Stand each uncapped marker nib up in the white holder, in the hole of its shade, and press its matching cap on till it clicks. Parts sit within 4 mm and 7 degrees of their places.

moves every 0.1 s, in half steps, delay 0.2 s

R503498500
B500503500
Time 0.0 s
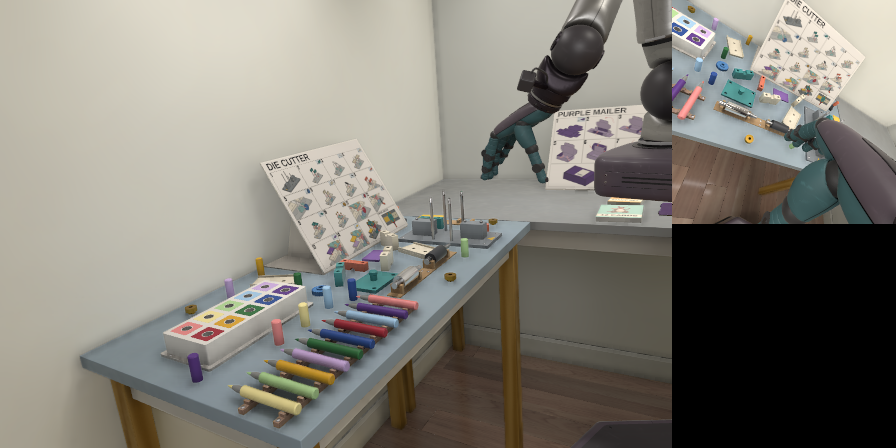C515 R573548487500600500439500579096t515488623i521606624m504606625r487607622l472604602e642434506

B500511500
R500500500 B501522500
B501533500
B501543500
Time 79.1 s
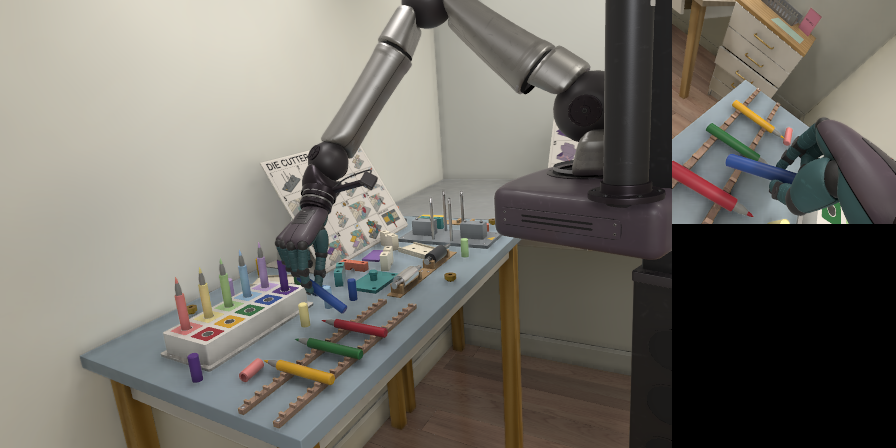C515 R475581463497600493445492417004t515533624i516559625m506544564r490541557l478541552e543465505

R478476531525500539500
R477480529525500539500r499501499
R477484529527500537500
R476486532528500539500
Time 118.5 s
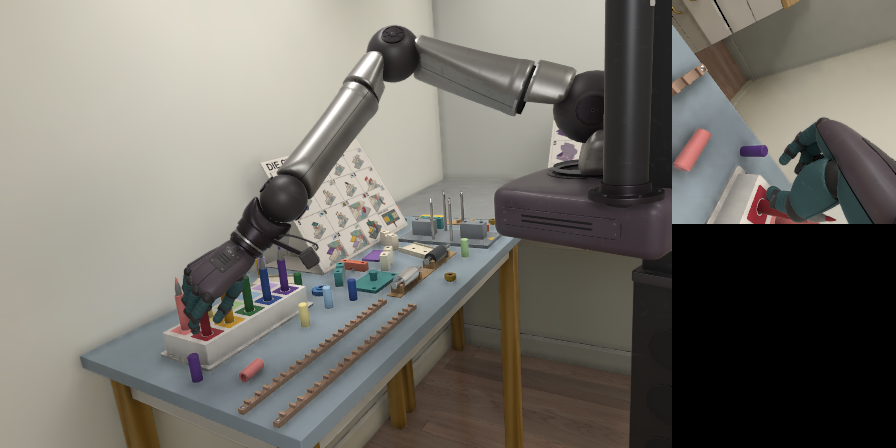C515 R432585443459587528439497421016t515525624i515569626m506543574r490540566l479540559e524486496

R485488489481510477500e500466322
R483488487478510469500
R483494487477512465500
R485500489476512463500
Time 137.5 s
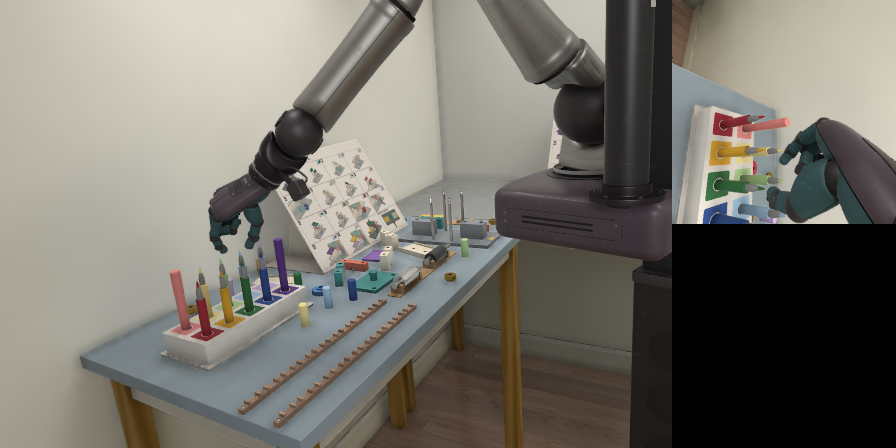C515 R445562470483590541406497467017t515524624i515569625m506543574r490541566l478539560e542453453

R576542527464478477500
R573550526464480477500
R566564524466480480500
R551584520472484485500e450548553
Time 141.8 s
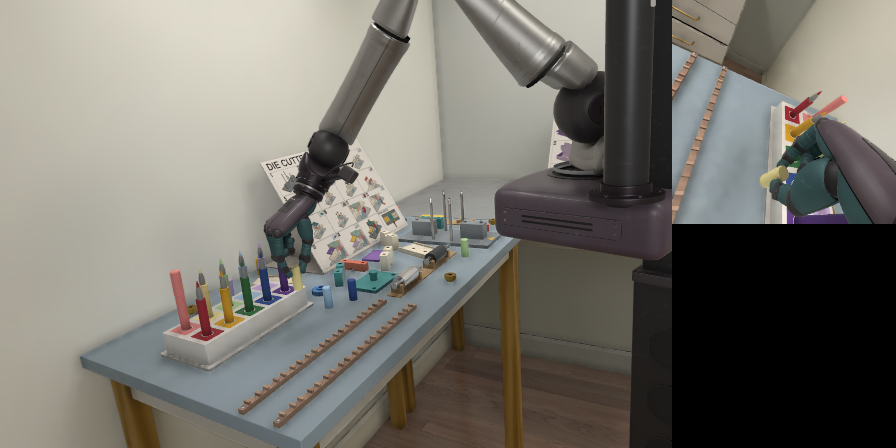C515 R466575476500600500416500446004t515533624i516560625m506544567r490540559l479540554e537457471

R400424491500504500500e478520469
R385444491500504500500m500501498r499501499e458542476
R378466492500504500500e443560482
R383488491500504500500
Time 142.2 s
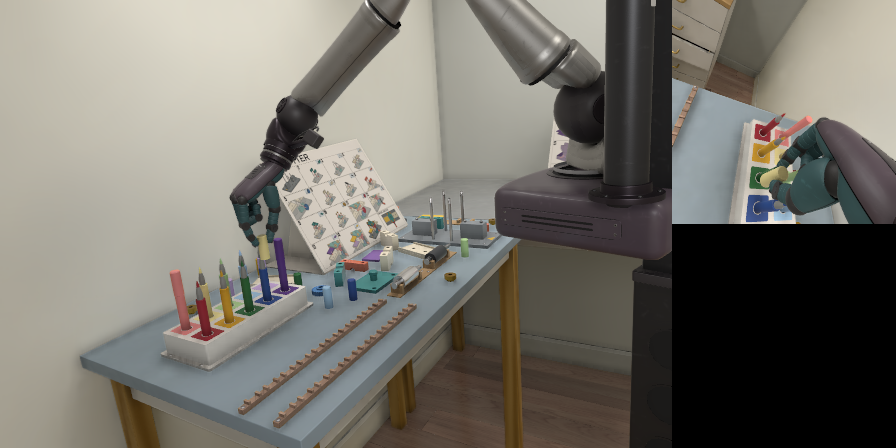C515 R451560476500600500415500448004t515533624i516560625m506544564r490541557l478541552e539455465

R391504492
R411512493
R433514496500502503500
R460510496
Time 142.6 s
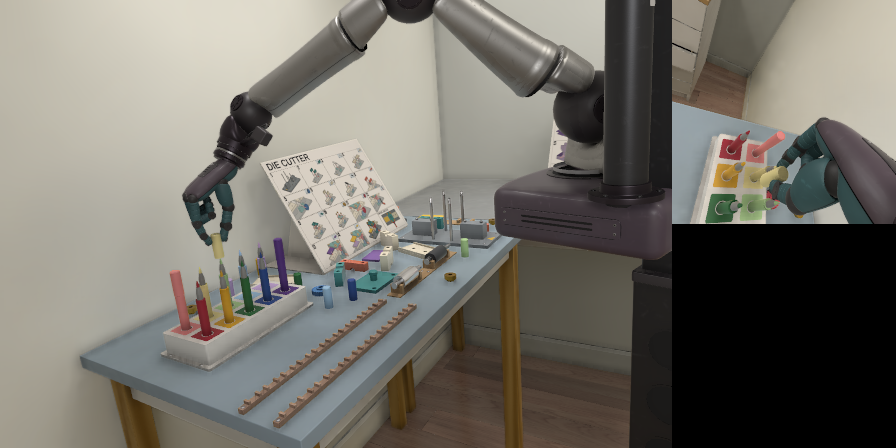C515 R431558475501600500414501449005t515533624i516560625m506545563r490542556l478541552e529466463

hold
hold
hold
R503498500
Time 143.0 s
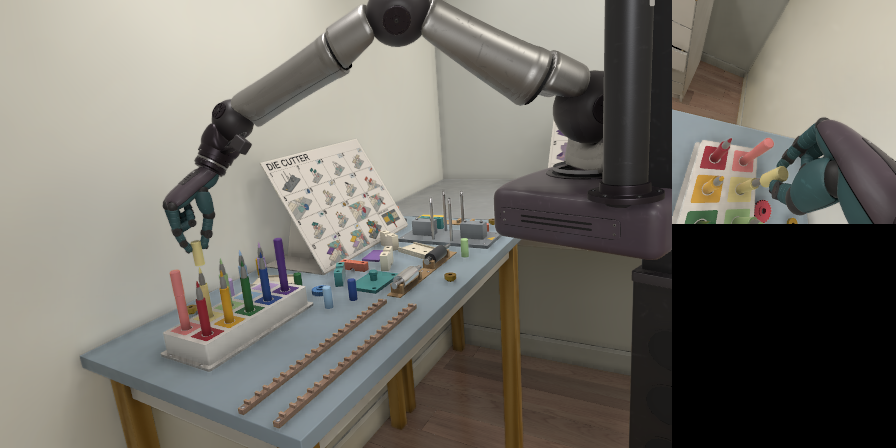C515 R424560474500600500413500450005t515533624i516560625m506545563r490542556l478541552e523474464

hold
R503500500t502515495i502486495r500501500
R502504499498500501500t503524490i504477490m500500501
R502512499498500504500t504527488i505475488
R503526500i504473488m500499500
R503538500t504525490i501472487m500500499l500501499
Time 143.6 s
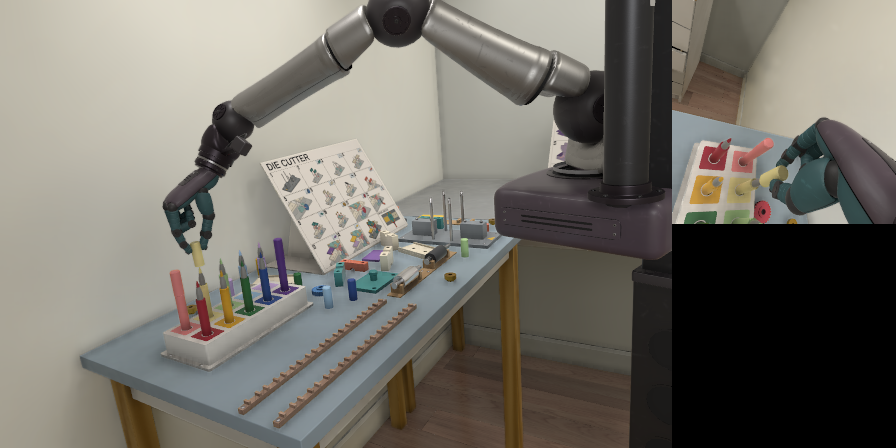C515 R424561474500600499413499450003t515534624i519560626m506545563r490543556l478541552e523474464

R503542500500500500500i504473487
R504540499
R503532500e489522498
R504524499t505527489r500500499
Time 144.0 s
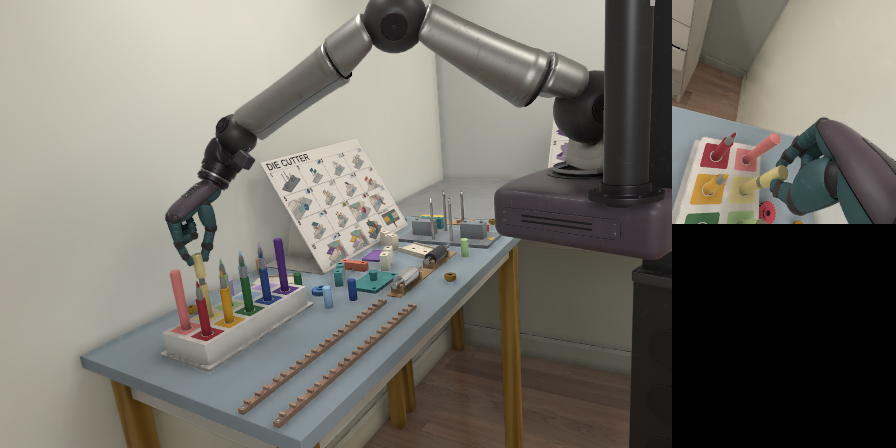C515 R424567474499600499413498450003t515534624i517559625m507545563r490543556l478542551e522476465

hold
hold
hold
R503504500t504524490i504477490
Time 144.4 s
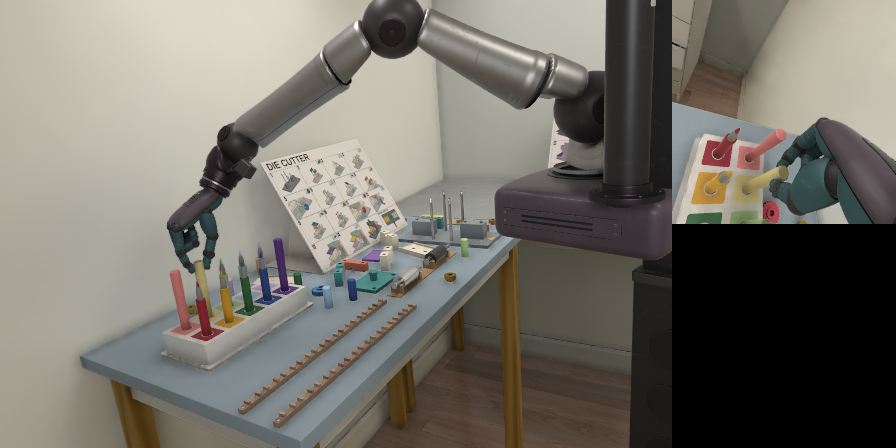C515 R424570474498600499413498450003t515534624i516559625m507545563r490543556l478542551e521479465

R504498502t502511496i502489496
R506496501t500499500i500501500
R506494501t500497500i500502500
R504480499t500496500i499504500
R508462501t500492500i499508500m500500502r500499502l500499501
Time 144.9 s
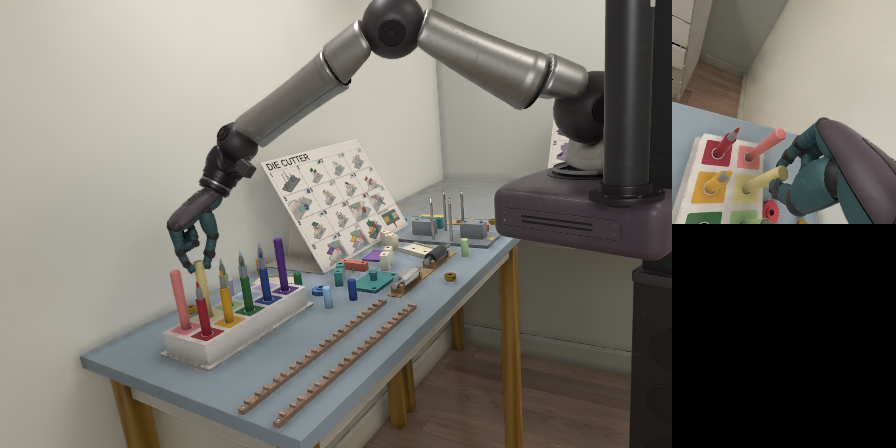C515 R424570474499600499413498450005t515532624i516561625m507545563r490543556l478542551e521479465

R531446509i499508500m500499507r500498506l501498505
R560442521500502500500t500496500i500505500m500499505r500499504l500498504
R591448533500504500500i500501500m500499507r500498504l501498506e554418500
R609458542502506499500m500500505r500499505
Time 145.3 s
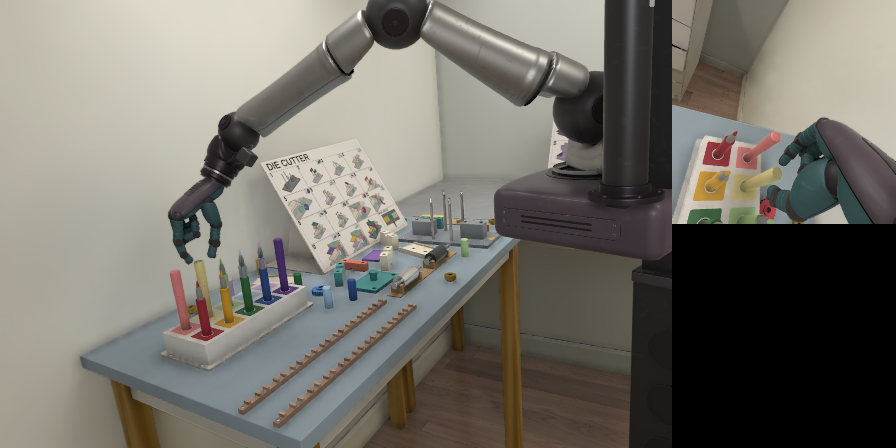C515 R425565475499600499413498450015t515526624i515567625m507545565r490542558l478541552e523475465

R620476547502506499500m500500505l501499504
R621494546500506497500r500501503
R621518546500506497500r500500502e552450521
R618536544500506497500m500500501l500500501e542464524
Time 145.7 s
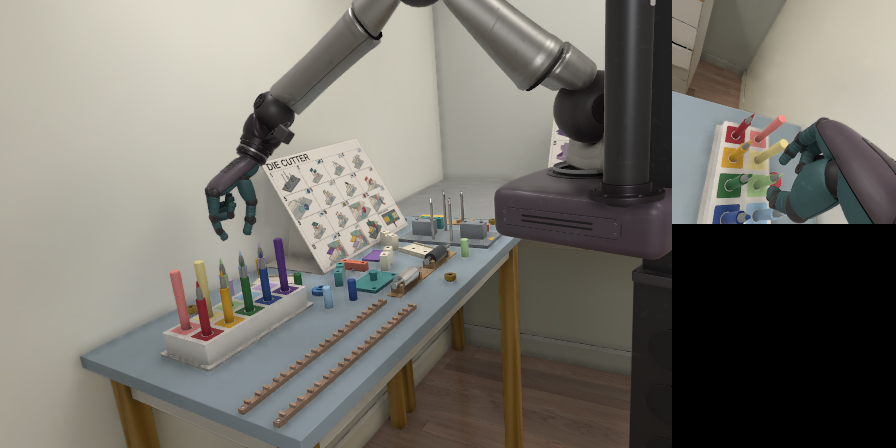C515 R444558482498600500412498453016t515525624i515569625m507544573r490540564l479539558e533460466

R612554543502506499500e529478531
R607566539500506500500e517488537
R597580536
R587590531502504499500
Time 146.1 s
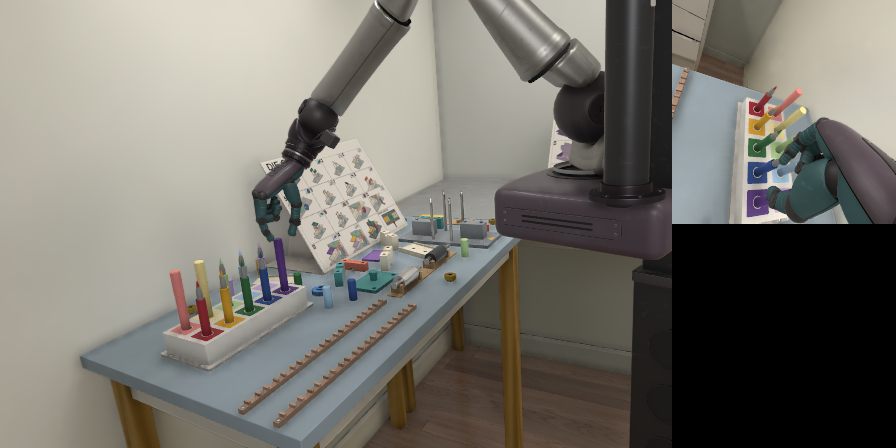C515 R463564489499600500410499456016t515525624i515569625m507544574r490540566l479539560e542453470

R567596525502504499500
R547596518502504499500
R529582509
R515564504500502500500e468538521
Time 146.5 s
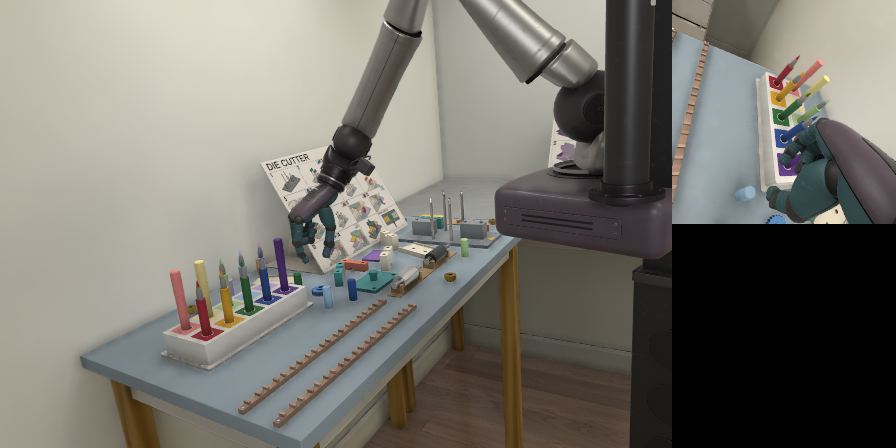C515 R477580494499600500409499459016t515525624i515569625m507544574r490540566l479539560e541454478

R506536501
hold
hold
hold
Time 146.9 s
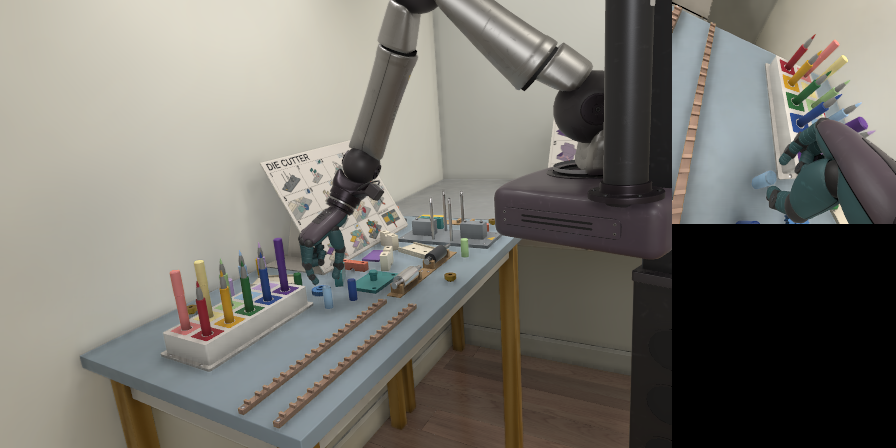C515 R479590495500600500408500460016t515525624i515569625m507544574r490540566l479539560e536461483

R502512499
R503526498
R504536499
R504536499
R503522500500500500500
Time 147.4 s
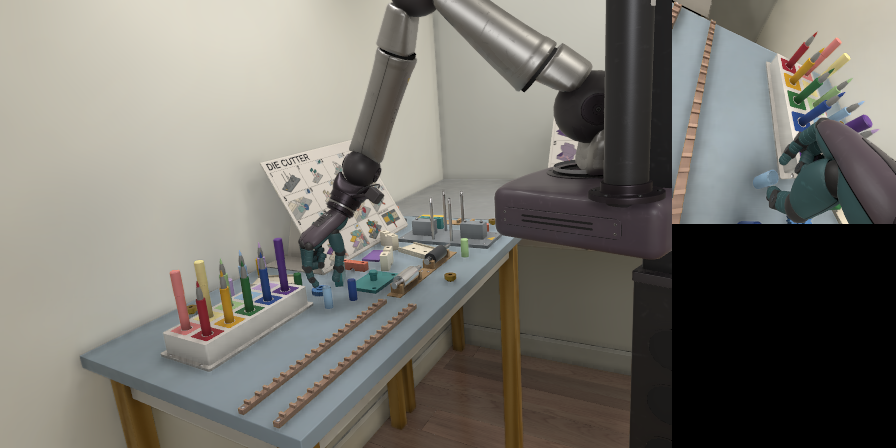C515 R479592495500600500408500460016t515525624i515569625m507544574r490540566l479539560e535462484

hold
hold
hold
Rt500503500i500496500
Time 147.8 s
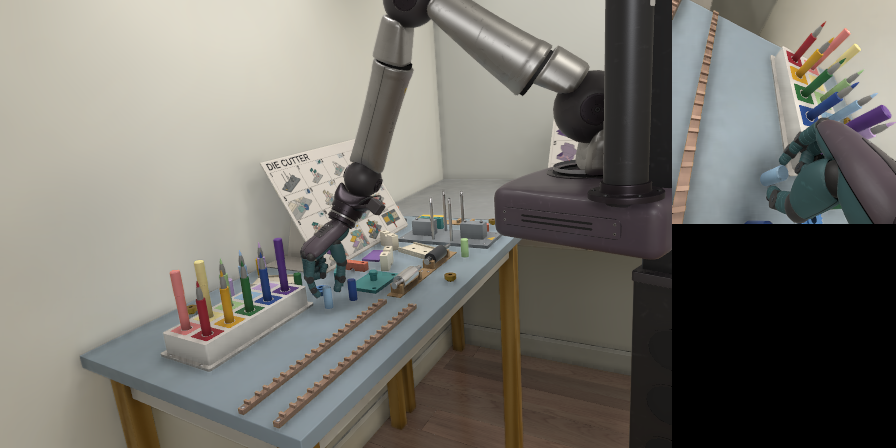C515 R479597495500600500408500460016t515525624i515569625m507544574r490540566l479539560e532466485

hold
Rt500503500i500496500
Rt500503500i500495500
hold
Rt499503500i500495500
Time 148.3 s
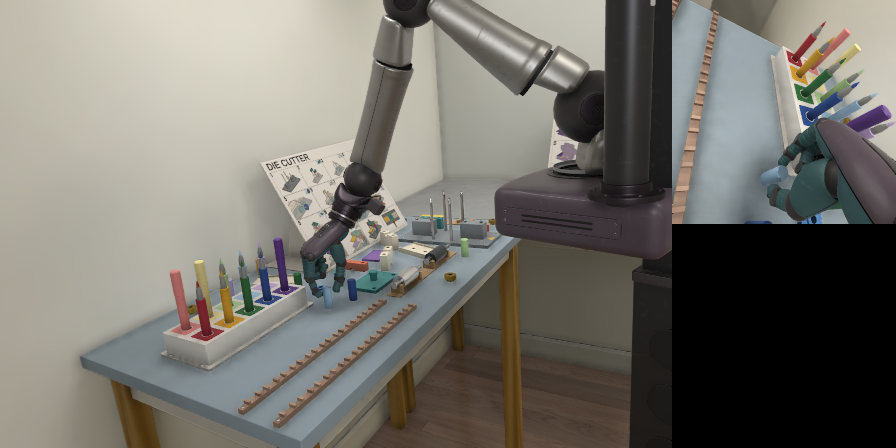C515 R479597495500600500408500460012t515527624i516565625m507544574r490540566l479539560e532466485

Rt499503500i500495500
Ri501495500
Rt500501500i500498499
Rt501505499i501494498m500500499r500500499l500501499
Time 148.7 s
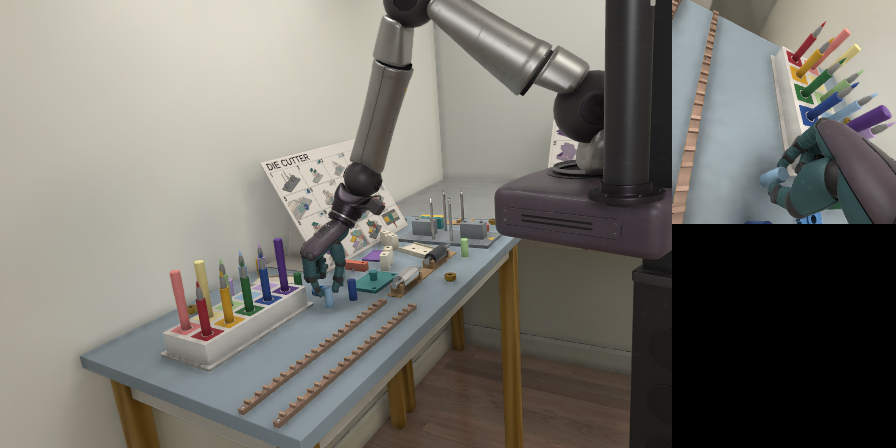C515 R479597495500600500408500460007t515530624i515560626m507544574r490540566l479539560e532466485

Rt502510497i501491496m500500497r500500497l501500497
Rt502511497i502490497
R503490500t502512497i502490497m500500497r500500497l501501497
R502472499m500500497r500500497l501501497
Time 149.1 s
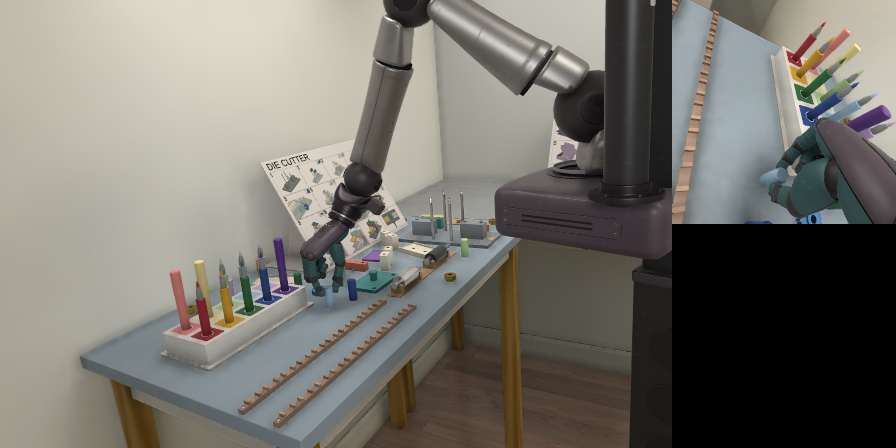C515 R479597495500600500408500460006t515530624i516558625m507544573r490540565l479539559e532466485

R502446499m500500497
R503418498i501489496m500500497r500500497l500500498
R504396499e555436463
R503382500m500500497r500501497l500500498e562432456
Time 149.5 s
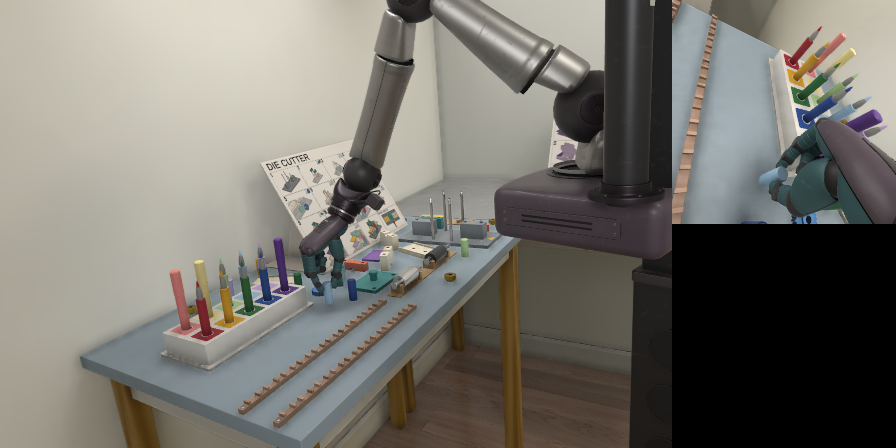C515 R479593495500600500408500460005t515532624i516559625m507544569r490540561l479540555e534463484

R500376500e565436453
R496374501e566442455
R479378498499502498500m500500497r500501498l500501499e553456457
R454390501
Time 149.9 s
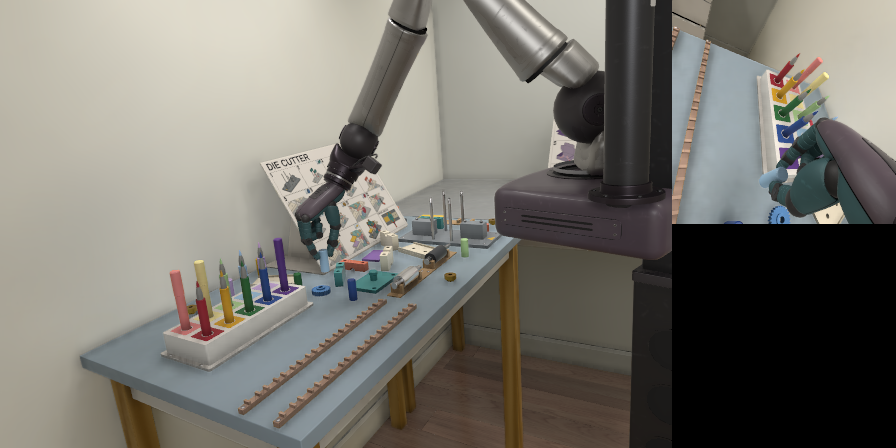C515 R479574495499600500408500460005t515532624i516558625m507544566r490540558l479540553e544452478

R426412499
R401442500500502500500m500501499r499501499l500501499
R388476499
R383508498
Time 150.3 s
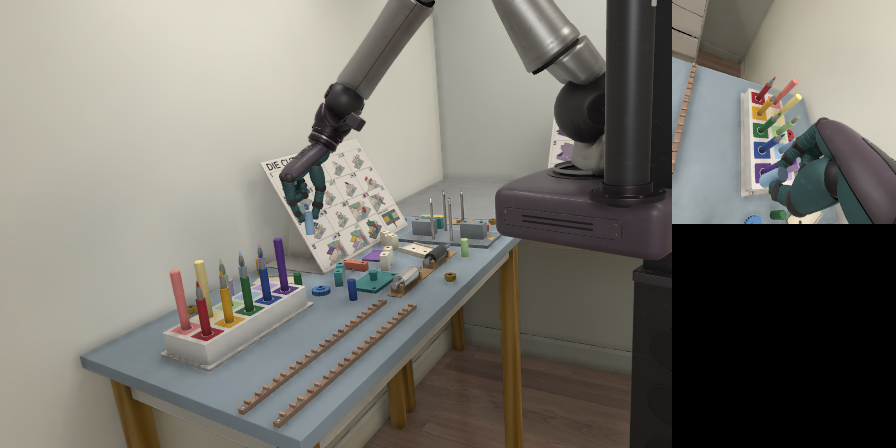C515 R472555495500600500408500461005t515532624i516558625m507544563r490541557l478541552e551446471

R390528498e420568498
R399538496
R417534498
R436526499
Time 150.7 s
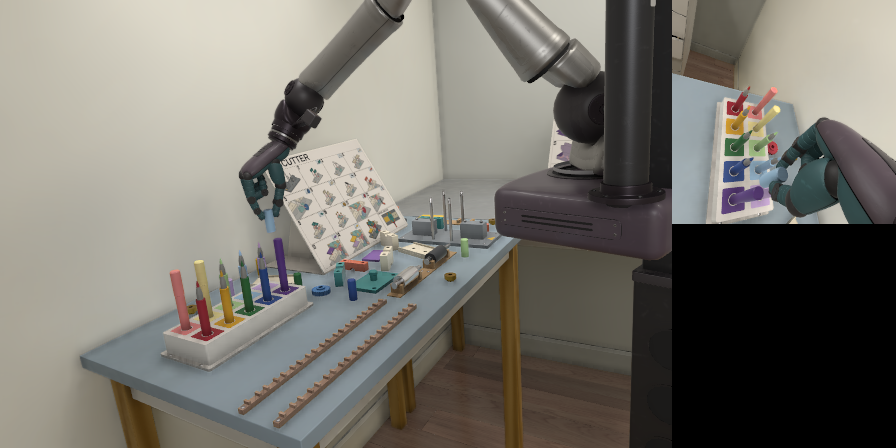C515 R453555495501600500408501461005t515532624i516558625m507545563r490542556l478542551e540455471

R458516500
hold
R494502499
hold
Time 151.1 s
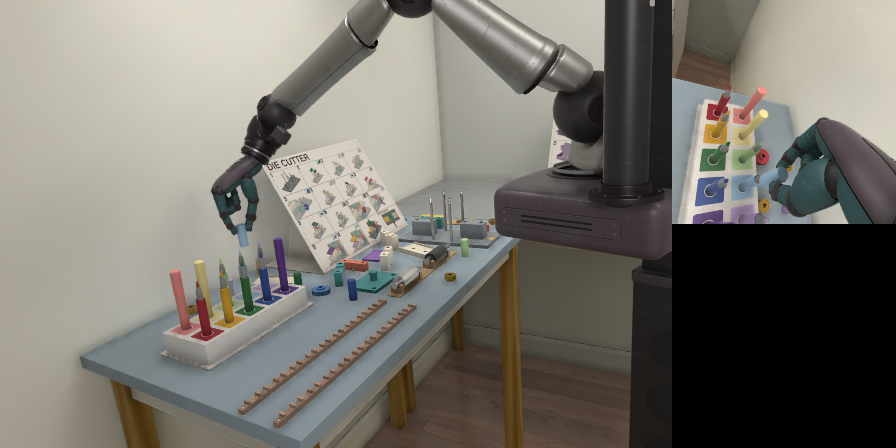C515 R440560495501600500408500461005t515532624i516558625m507545563r490542556l478542551e531464472

hold
R502502499500502503500t503518494i503483493m500500501
R500510500t504526490i505475489
R500524500t504527489i505475488r500501500
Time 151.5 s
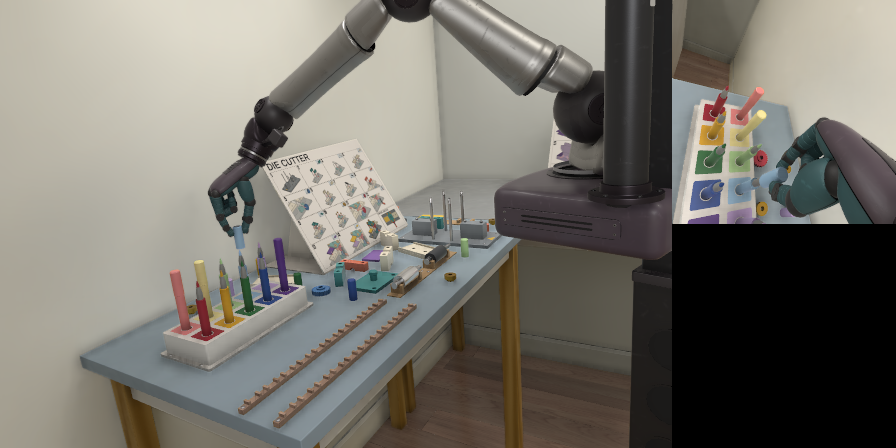C515 R439560495500600500408500461005t515532624i516558625m507545563r490542556l478542551e530465472

R500538500t504527489i505474488m500500499
R502542499
R504540499
R504532499
